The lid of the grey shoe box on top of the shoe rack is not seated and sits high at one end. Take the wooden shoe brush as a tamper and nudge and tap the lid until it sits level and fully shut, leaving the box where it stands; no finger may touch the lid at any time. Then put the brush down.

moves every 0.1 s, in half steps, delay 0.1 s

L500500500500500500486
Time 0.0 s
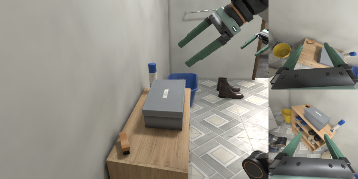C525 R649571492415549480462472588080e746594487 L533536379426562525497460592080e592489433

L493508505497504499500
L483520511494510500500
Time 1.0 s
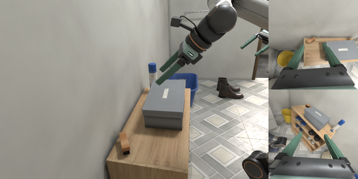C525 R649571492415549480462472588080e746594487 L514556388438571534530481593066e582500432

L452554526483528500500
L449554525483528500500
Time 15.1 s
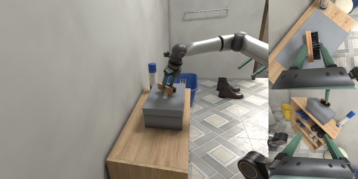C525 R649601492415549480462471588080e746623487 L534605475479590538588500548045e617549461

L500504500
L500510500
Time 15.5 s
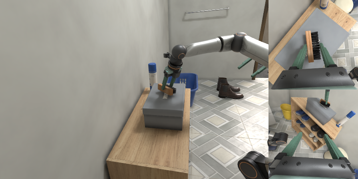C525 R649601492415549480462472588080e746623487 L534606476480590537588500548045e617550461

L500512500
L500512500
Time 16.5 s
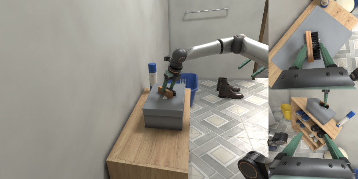C525 R649601492415549480462471588080e746623487 L534610475479590538588500548045e617552461

L498502501500500500500
L500502500499500498500
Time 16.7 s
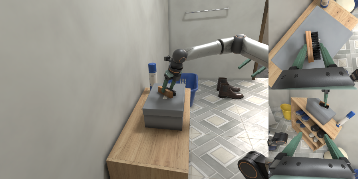C525 R649601492415549480462471588080e746623487 L534610475478590538588501548045e617552461

hold
hold
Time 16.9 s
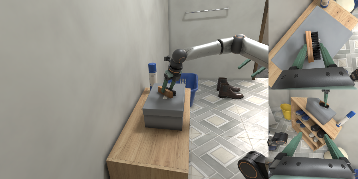C525 R649601492415549480462472588080e746623487 L534610476478590538588501548045e617552461

hold
hold
L495482493497502499500
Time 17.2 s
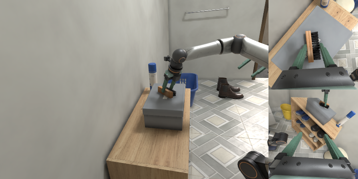C525 R649601492415549480462471588080e746623487 L534610476478590538588501548045e617552461

L489462483496504501500
L470456458497506510500
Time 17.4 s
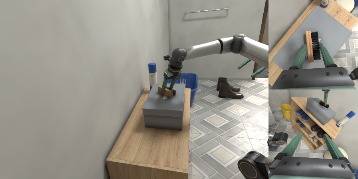C525 R649601492415549480462472588080e746623487 L533608474479590537588501547045e617552461

L450472433495510517500
L438488418494512519500
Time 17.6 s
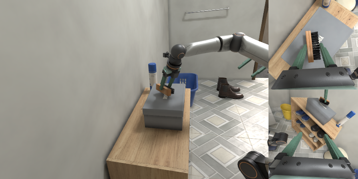C525 R649601492415549480462471588080e746623487 L530603469476590537589505545045e615550460

L438496416494512519500
L439500416494512519500
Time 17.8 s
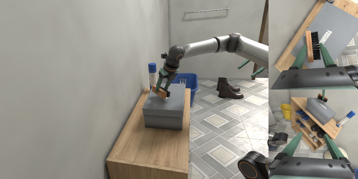C525 R649601492415549480462471588080e746623487 L523602460472589536591513540045e610549459

L439500414493512522500
L436500413493512522500
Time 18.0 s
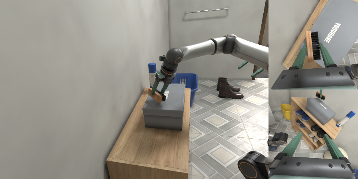C525 R649601492415549480462472588080e746623487 L516603451467588535591520535045e604550456

L436498413493512522500e442502468
L439498416492512520500e442500464
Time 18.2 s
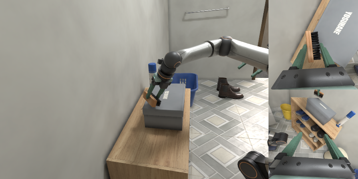C525 R649601492415549480462472588080e746623487 L511603444463586535591526532045e598551454

L439500416493514522500
L441510419494514524500
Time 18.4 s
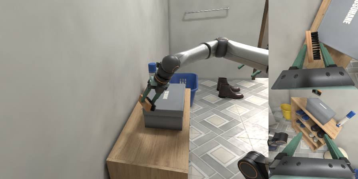C525 R649601492415549480462471588080e746623487 L503602432458584534590535525045e591551449

L447522424494516525500
L456538437495518527500
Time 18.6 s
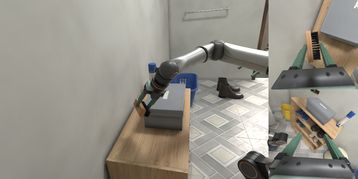C525 R649601492415549480462472588080e746623487 L497604423452581535588544519045e585552445

L469552456496518529500
L480568469496518531500
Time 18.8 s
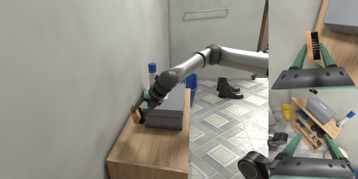C525 R649601492415549480462471588080e746623487 L493607418449577537585550514045e580555441

L491576480498516529500
L495580487498516529500
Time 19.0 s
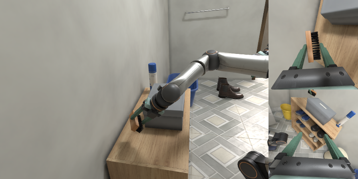C525 R649601492415549480462472588080e746623487 L491617414441570540578562506045e577561439

L497580491497516527500e489560481
L497572492498510518500e491546482
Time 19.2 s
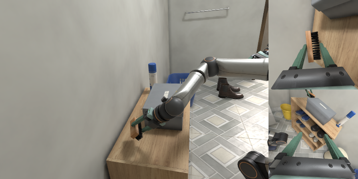C525 R649601492415549480462472588080e746623487 L490625413437564543572570500045e576568437

L501558496501504508500
L502540499
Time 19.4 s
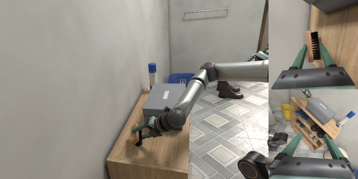C525 R649601492415549480462471588080e746623487 L490633412435561545568574498045e575573435

L501526502
L501514502
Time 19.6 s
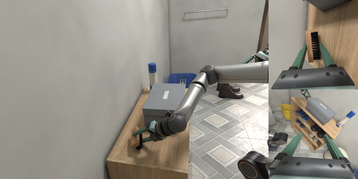C525 R649601492415549480462471588080e746623487 L490637412435561545567574498045e575576434

hold
L502500499
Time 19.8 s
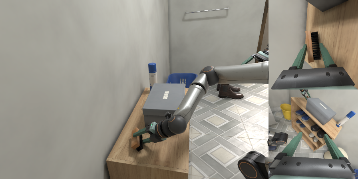C525 R649601492415549480462472588080e746623487 L490638412435561545567574498045e575577434

L504502501500500500511
L504502501
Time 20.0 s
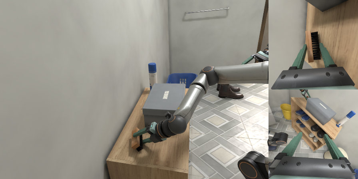C525 R649601492415549480462472588080e746623487 L490638412435561545567574498045e575577434

L504500501
L511500500
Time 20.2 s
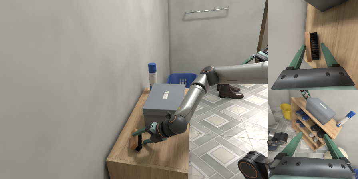C525 R649601492415549480462472588080e746623487 L491638412434560545567574498056e575577434

L515500501
L521500499
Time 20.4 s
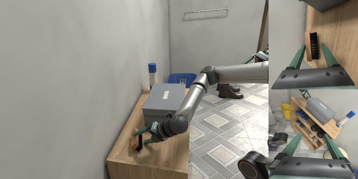C525 R649601492415549480462471588080e746623487 L492638412435561545567574498056e576577435

L525498499e514508514
L530496500e517510517
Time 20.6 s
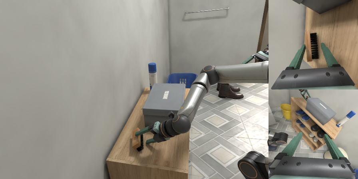C525 R649601492415549480462472588080e746623487 L494638412435561545567574498056e577577436

L527492499e516510515
L521478499499500498500e512494515
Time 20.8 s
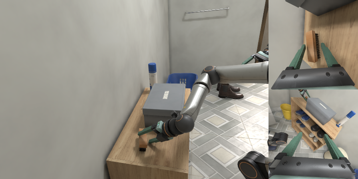C525 R649601492415549480462472588080e746623487 L497637412435561545567574498056e578578438

L515464499500500494509e503478509
L510450503499502485500e495462504
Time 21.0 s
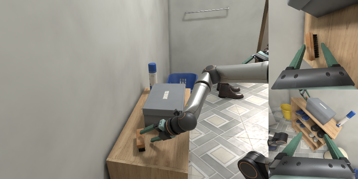C525 R649601492415549480462472588080e746623487 L500634412435561545568573498056e580578439

L508446504499502475500
L506450500499500468500
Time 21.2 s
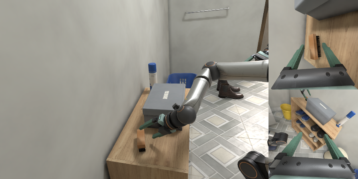C525 R649601492415549480462471588080e746623487 L501629412440566545573568497065e580574440

L506454500499500468500
L504456501499500468500
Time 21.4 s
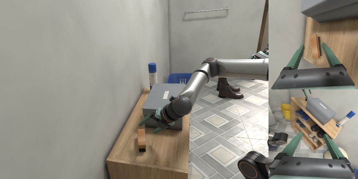C525 R649601492415549480462472588080e746623487 L501623412448573545581559498065e578570440

L504458501499500468500
L504460501499500468500
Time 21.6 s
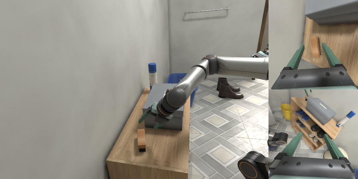C525 R649601492415549480462472588080e746623487 L502618413457578545587549498065e577566438

L506462500499500473500
L504468499499500479500
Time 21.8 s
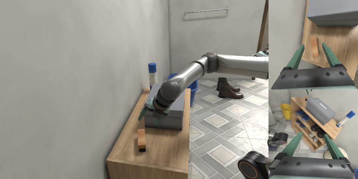C525 R649601492415549480462472588080e746623487 L502614412466583544592539498065e575563436

L502480499499500485500
L502490499
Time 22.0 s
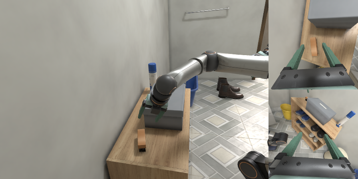C525 R649601492415549480462471588080e746623487 L503611412471585544594534498065e573560434

L501496502501502497500
hold
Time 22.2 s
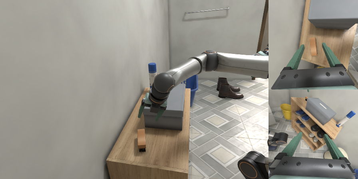C525 R649601492415549480462472588080e746623487 L503610412474586544595530498065e573559433

L500500500500500500500
hold
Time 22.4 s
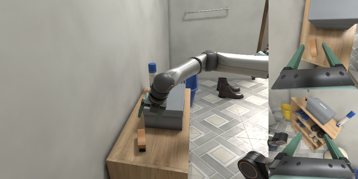C525 R649601492415549480462472588080e746623487 L503610412475586544595530497065e572559432

hold
hold
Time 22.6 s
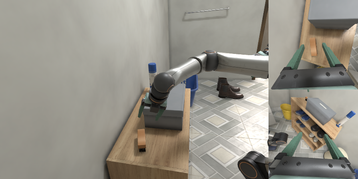C525 R649601492415549480462472588080e746623487 L503610412474586544595530497065e573559433

hold
hold
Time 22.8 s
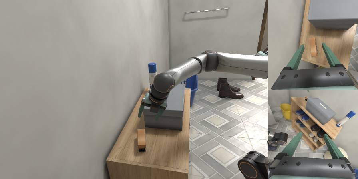C525 R649601492415549480462472588080e746623487 L503610412474586544595530497065e573559433

hold
hold
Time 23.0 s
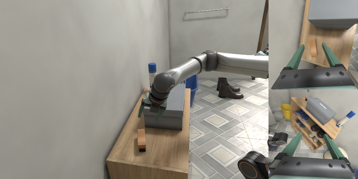C525 R649601492415549480462472588080e746623487 L503610412474586544595530497065e573559433

hold
hold
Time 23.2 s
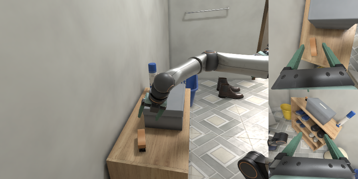C525 R649601492415549480462472588080e746623487 L503610412474586544595530497065e573559433

done
